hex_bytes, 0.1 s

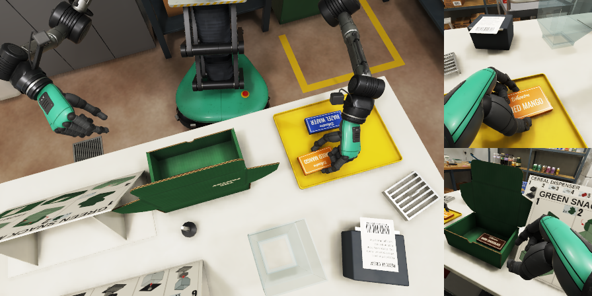R -334 578 276, 58 81 -3, 34 -27 -90, 17, tips 15 24 124, 15 69 125, 7 43 74, -10 40 66, -21 39 59. L 221 755 225, -54 82 -17, -31 -1 95, 33, tips 15 -14 124, 15 -79 125, 6 -44 69, -10 -40 61, -21 -39 56. Base. Camera 1635, -7 94 33, 100 8 0

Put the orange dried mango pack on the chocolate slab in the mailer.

800800800800800800D1D800800800800800800800800800800800800800800800800800800800800800CF88008008008008008008008007F38008008007FF7FD7F0800800800
